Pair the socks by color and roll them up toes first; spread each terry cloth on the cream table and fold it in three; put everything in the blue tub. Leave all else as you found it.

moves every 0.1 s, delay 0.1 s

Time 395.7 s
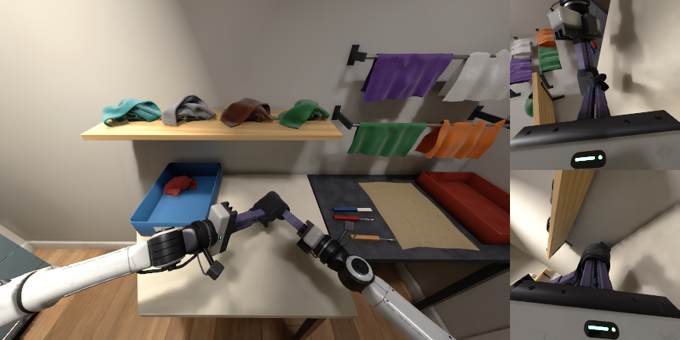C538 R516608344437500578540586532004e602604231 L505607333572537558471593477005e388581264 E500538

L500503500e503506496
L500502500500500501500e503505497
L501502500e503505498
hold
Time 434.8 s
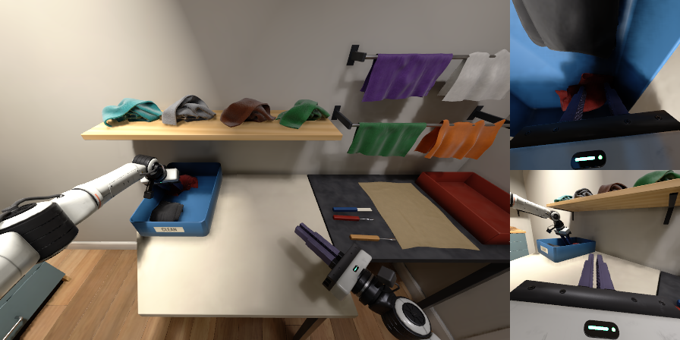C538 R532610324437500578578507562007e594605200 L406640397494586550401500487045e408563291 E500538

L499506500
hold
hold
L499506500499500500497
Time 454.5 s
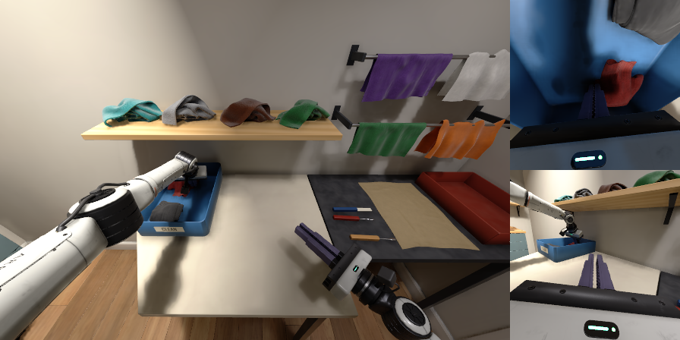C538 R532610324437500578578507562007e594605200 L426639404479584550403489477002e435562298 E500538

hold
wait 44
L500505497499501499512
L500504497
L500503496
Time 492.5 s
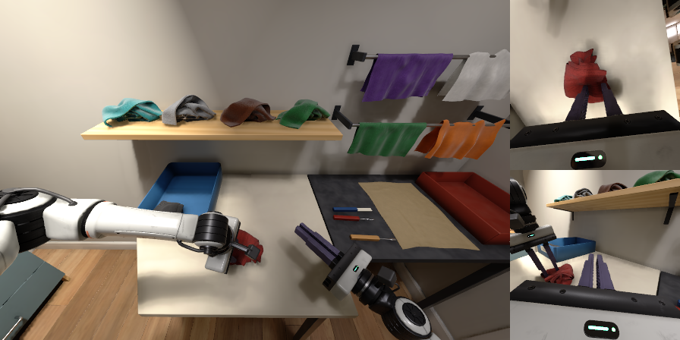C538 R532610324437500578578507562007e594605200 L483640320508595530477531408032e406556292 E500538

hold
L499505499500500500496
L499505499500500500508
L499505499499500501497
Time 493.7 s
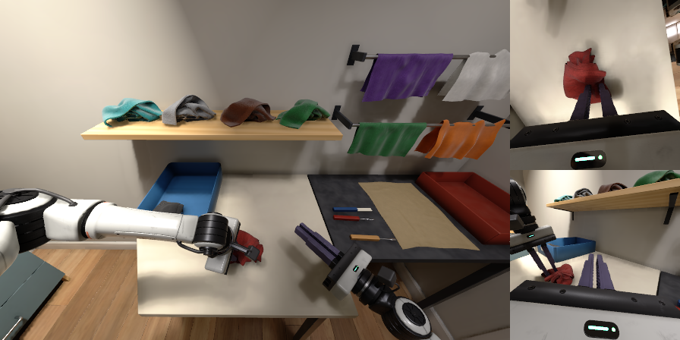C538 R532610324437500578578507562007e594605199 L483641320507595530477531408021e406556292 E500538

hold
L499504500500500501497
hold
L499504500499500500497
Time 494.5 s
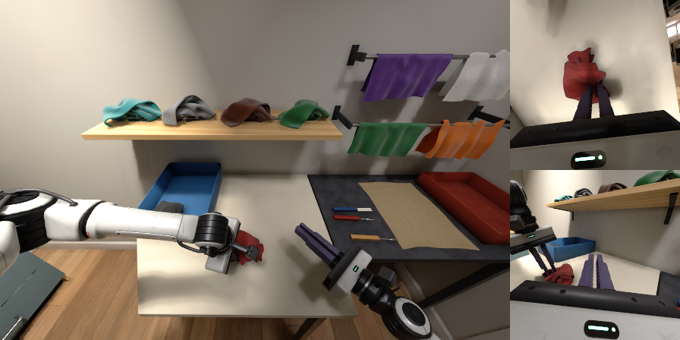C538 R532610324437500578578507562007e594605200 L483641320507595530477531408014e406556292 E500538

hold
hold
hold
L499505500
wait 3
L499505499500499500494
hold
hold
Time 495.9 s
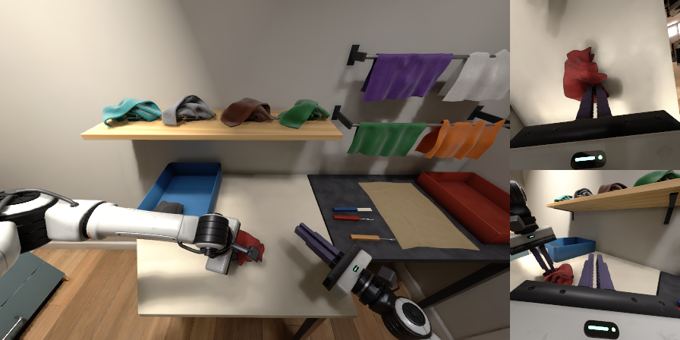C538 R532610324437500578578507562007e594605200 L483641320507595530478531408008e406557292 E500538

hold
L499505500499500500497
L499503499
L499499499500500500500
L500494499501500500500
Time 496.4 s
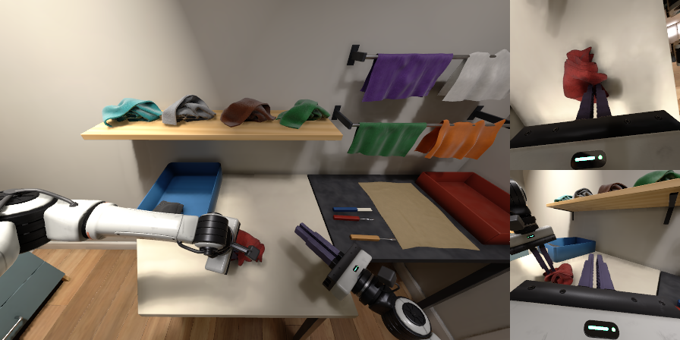C538 R532610324437500578578507562007e594605199 L483641320507595530477531408007e406557292 E500538

L500487499502500500500
L500482499502500500500
L500482499502500500500
L500482498502500499500
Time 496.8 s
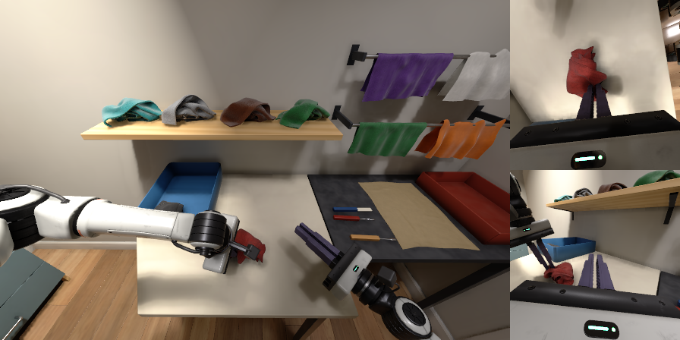C538 R532610324437500578578507562007e594605199 L483635319508594533477534409007e405554292 E500538

L500482498503500499500
L500482498
L500482499502500500500
L500483499502500499500
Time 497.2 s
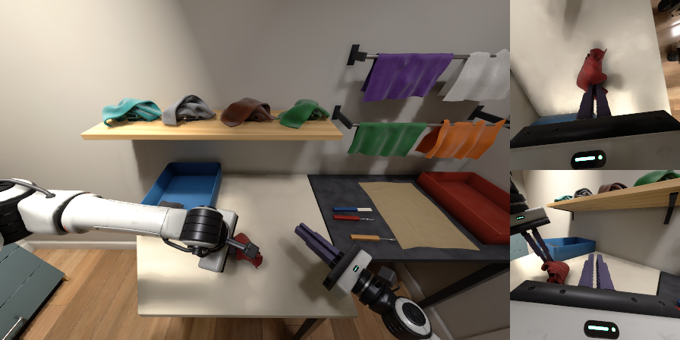C538 R532610324437500578578507562007e594604199 L483627318509593536478537410007e403551291 E500538

L500488499502499499500
L500492499
L501496500501500500500
hold
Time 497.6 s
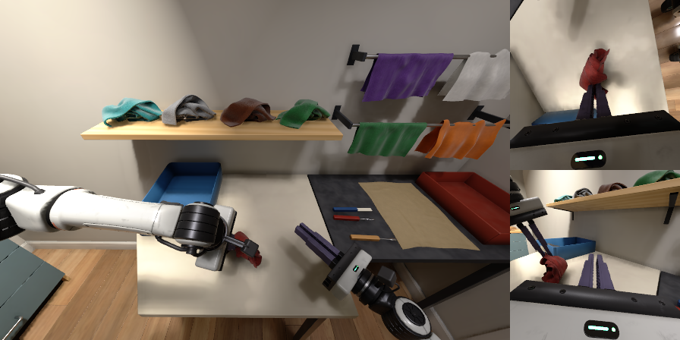C538 R532610324437500578578507562007e594605199 L483622318509592538479540411007e402549291 E500538

hold
hold
hold
hold
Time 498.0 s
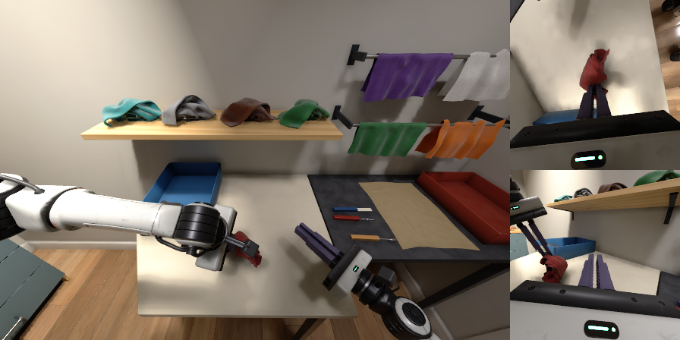C538 R532610324437500578578507562007e594604199 L483622318509592539478540411007e403548291 E500538

hold
hold
hold
hold
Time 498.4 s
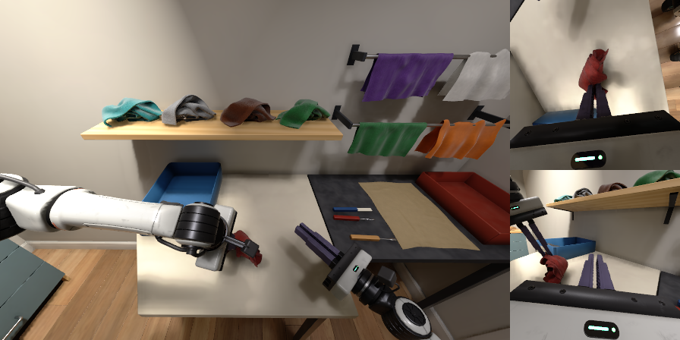C538 R532610324437500578578507562007e594604199 L483622318509592539478540411007e403548291 E500538

hold
hold
hold
hold
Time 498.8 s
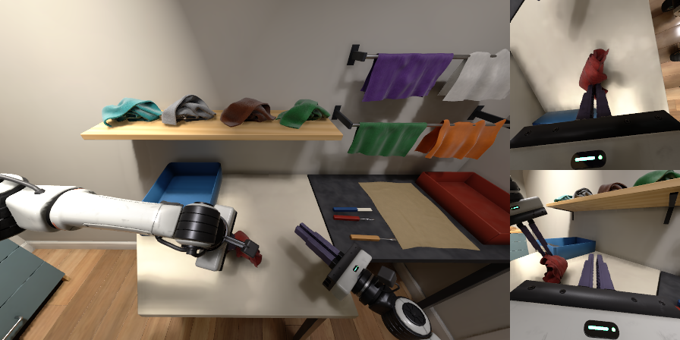C538 R532610324437500578578507562007e594604199 L483622318509592539478540411007e403548291 E500538

hold
hold
hold
hold
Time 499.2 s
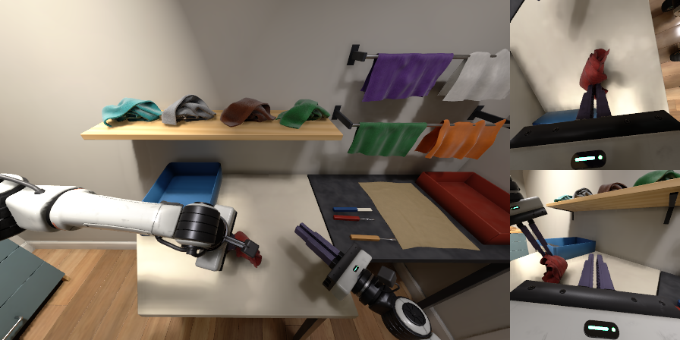C538 R532610324437500578578507562007e594604199 L483622318509592539478540411007e403548291 E500538

hold
hold
hold
hold
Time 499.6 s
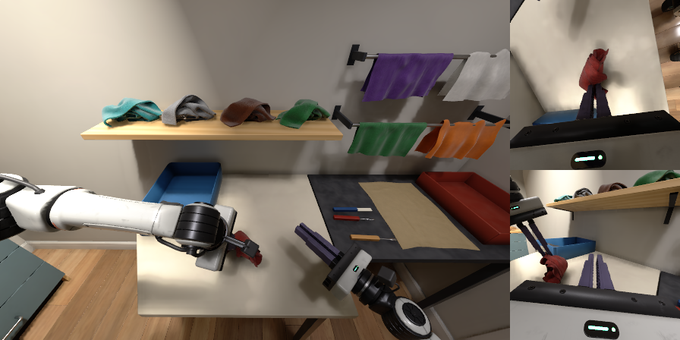C538 R532610324437500578578507562007e594604199 L483622318509592539478540411007e403548291 E500538

hold
hold
hold
hold
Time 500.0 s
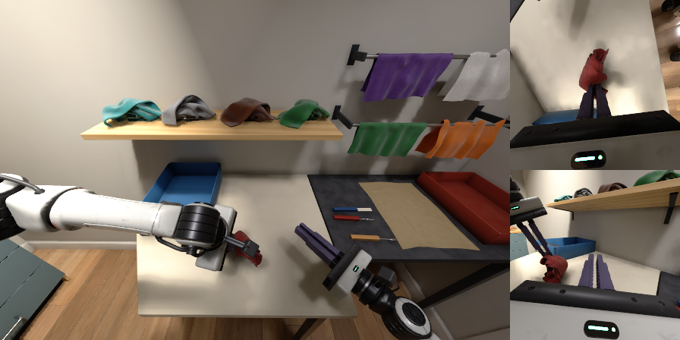C538 R532610324437500578578507562007e594604199 L483622318509592539478540411007e403548291 E500538

hold
L501492503502501499500
L502483506505501499500
L502474509507501498500
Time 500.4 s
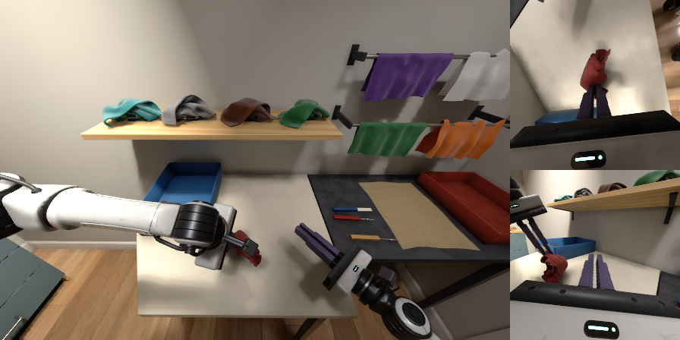C538 R532610324437500578578507562007e594604199 L483620319510591541478542412007e402548291 E500538

L503468511509502498500e496485499
L503465513510502498500e496482499
L503465515509502497500
L503466515509502497500
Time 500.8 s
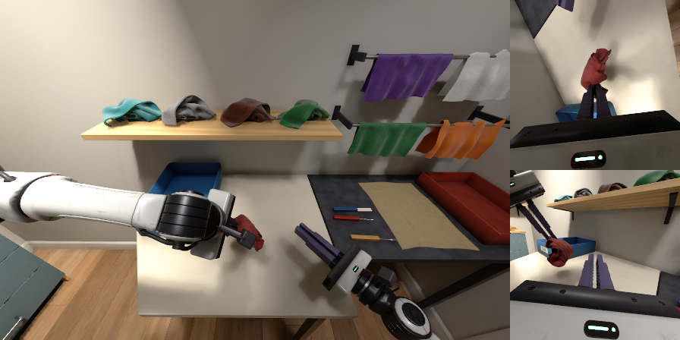C538 R532611324437500578578507562007e594605199 L485606324514584552477554419007e400542291 E500538

L503466515509502498500
L502466517508502498500
L502468517508503497500
L502474514507502498500
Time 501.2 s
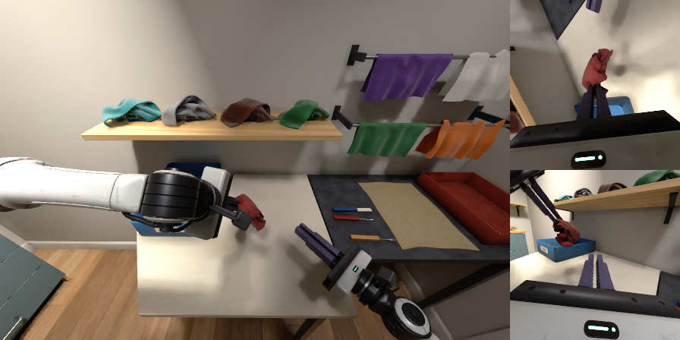C538 R532611324437500578578507562007e593605199 L486591331519576562477565427007e398536289 E500538

L501481510505501499500
L501490506
L500497502501500499500
hold
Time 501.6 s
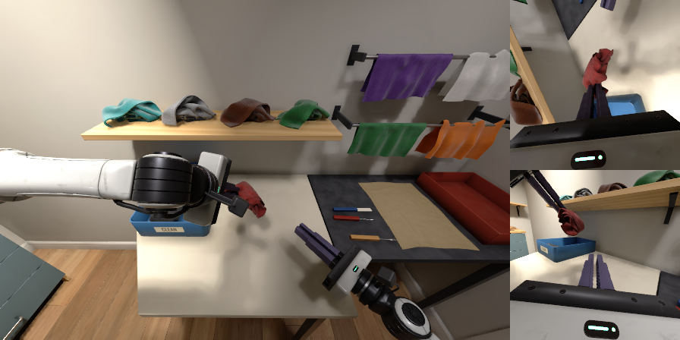C538 R532611324437500578578507562007e594605199 L486584335522572566477569432007e396534288 E500538

hold
hold
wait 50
R500500500500500500540 L504503502500503499500
R500500500500500500540 L509508505499505498500
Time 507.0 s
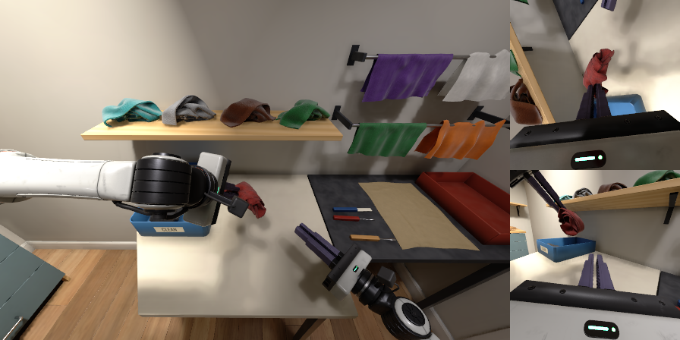C538 R532611324437500578578507562007e594605199 L486584335522572566477569432007e396534288 E500538

R500500500500500500540 L514512508498506496500
R500500500500500500540 L518515510497508495500
R500500500500500500540 L520516511497509495500
R500500500500500500540 L520516510497509494500e501507501
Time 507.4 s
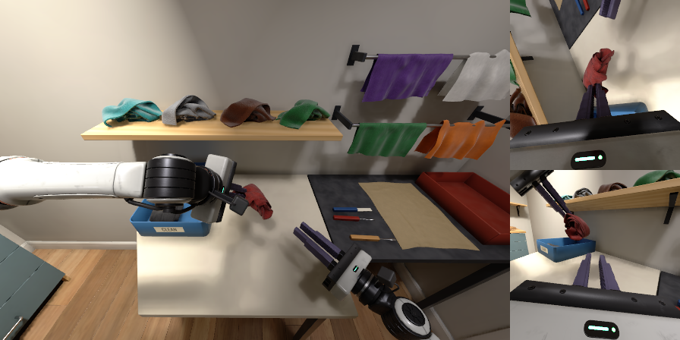C538 R532611324437500578578507562030e594605199 L492589338532573561474568432007e396538288 E500538

R500500500500500500536 L520516510497510494500e502508501
L519515511498510494500
L519516510497509495500
L519516509497509495500
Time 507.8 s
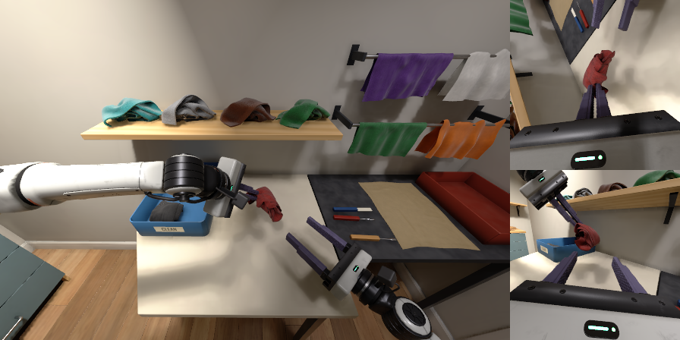C538 R532610324437500578578507562085e594604199 L501596342546572552470568433007e397542289 E500538

L520516509497509494500
L518515509497509495500
L515512508498507496500
L511508506499505497500
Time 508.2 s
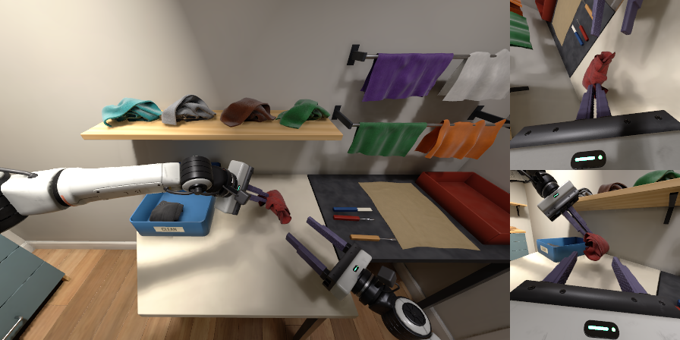C538 R532610324437500578578507562085e594604199 L509603347558571541466566433007e401546291 E500538

L505504502500503498500
hold
hold
hold
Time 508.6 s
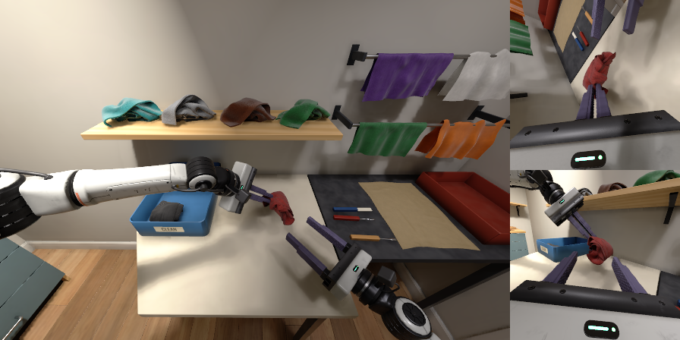C538 R532610324437500578578507562085e594604199 L512605348562569537465567434007e403548292 E500538

hold
hold
hold
hold
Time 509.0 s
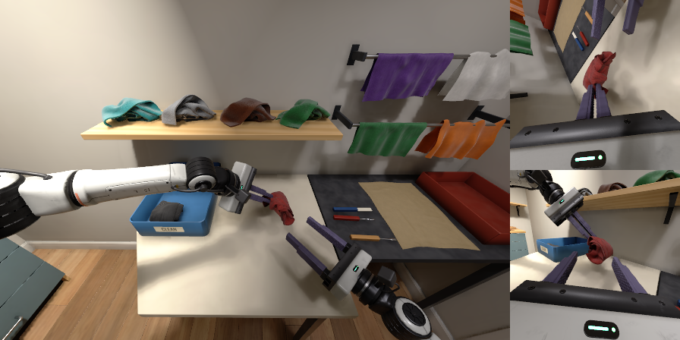C538 R532610324437500578578507562085e594604199 L512605348562569538465567434007e403548292 E500538

hold
hold
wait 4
R498500503
R495501507
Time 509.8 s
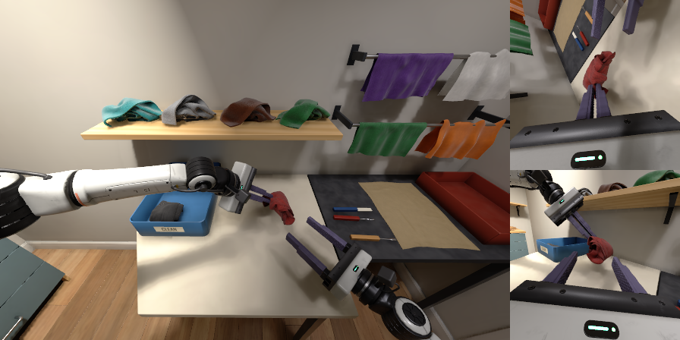C538 R532610324437500578578507562085e594604199 L512605348562569538465567434007e403548292 E500538

R492501511
R490500514
R489500514
R489501514 L501500500
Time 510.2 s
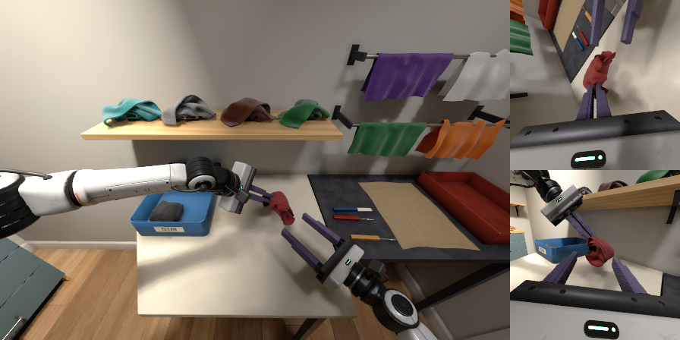C538 R529610329437500578578507562085e594606205 L512605348562569538465567434007e403548292 E500538

R488501515
R489501514
R492500511
R494500508
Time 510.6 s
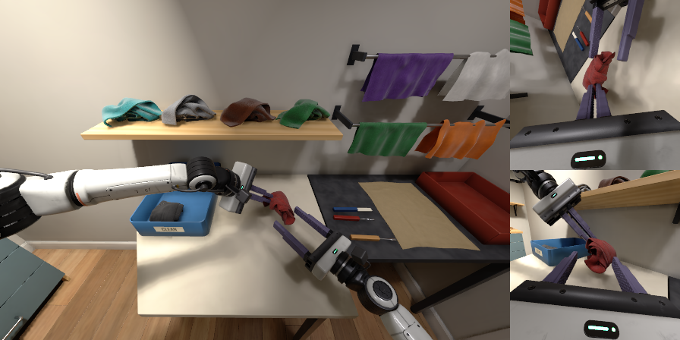C538 R524611335437500578578507562085e594608213 L512605348562569538465567434007e403548292 E500538

R497500504
hold
hold
hold
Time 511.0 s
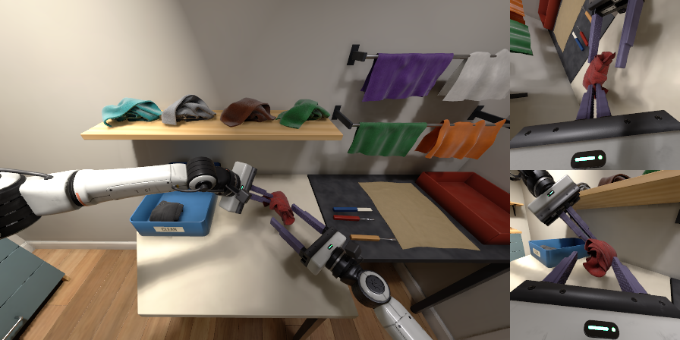C538 R522611337437500578578507562085e594608216 L512605348562569538465567434007e403548292 E500538

hold
R500500500500500500460
R500500500500500500460
R500500500500500500460
hold
R500500500500500500460
R500500500500500500490
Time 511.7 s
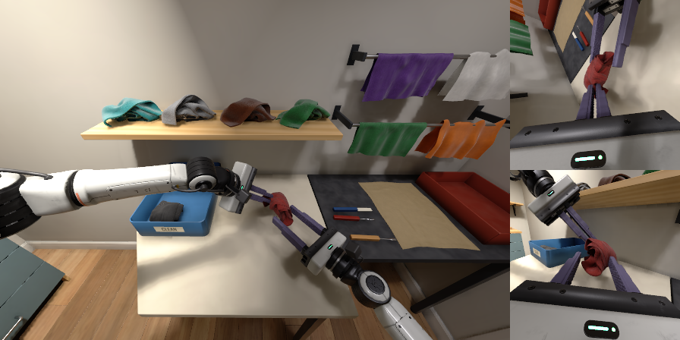C538 R522611337437500578578507562057e594608216 L512605348562569538465567434007e403548292 E500538

R500500500500500500490
R500500500500500500490
R500500500500500500490
R500500500500500500490
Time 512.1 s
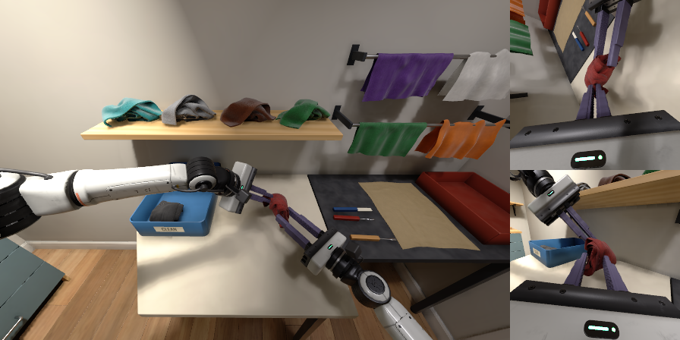C538 R522611337437500578578507562045e594608216 L512605348562569538465567434007e403548292 E500538

R500500500500500500490
R500500500500500500490
R500500500500500500490
R500500500500500500490
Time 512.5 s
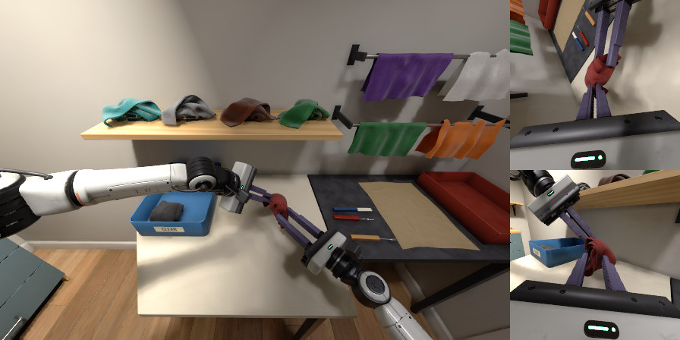C538 R522611337438500578578507562035e594608216 L512605348562569538465567434007e403548292 E500538

R500500500500500500490
hold
R500500500500500500490
R500500500500500500490
R500500500500500500490
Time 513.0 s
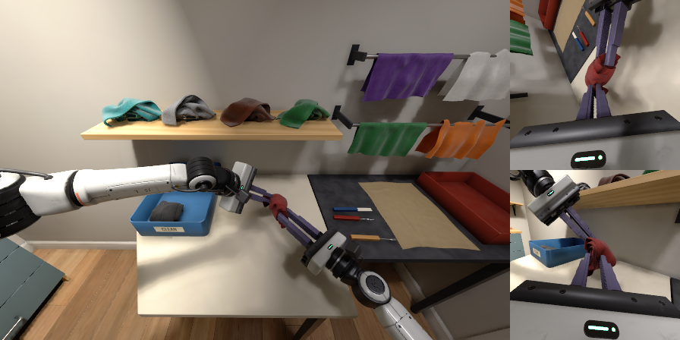C538 R522611337438500578578507562024e594608216 L512605348562569538465567434007e403548292 E500538

R500500500500500500492
R500500500500500500493
hold
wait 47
L498499501
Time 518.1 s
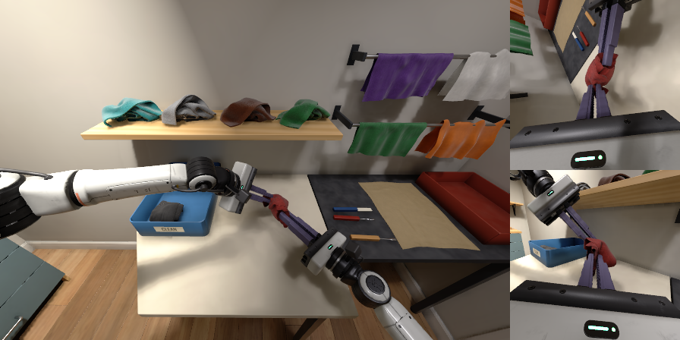C538 R522611337438500578578507562008e594608216 L512605348562569538465567434007e403548292 E500538

L497498501
L496497501
L495496501
L494496501
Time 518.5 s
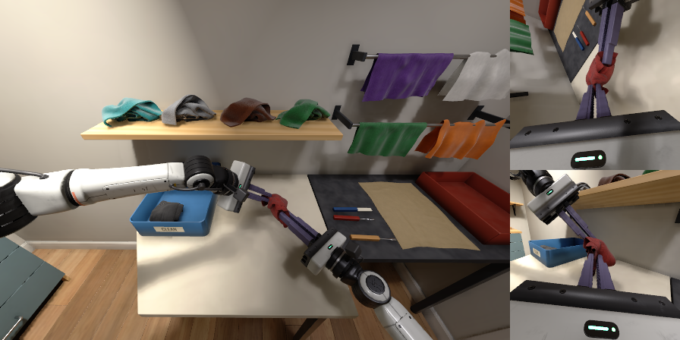C538 R522611337438500578578507562008e594608216 L511604348562569537465567434007e402548291 E500538

L493496502
L493496502
L493495502
L494495502
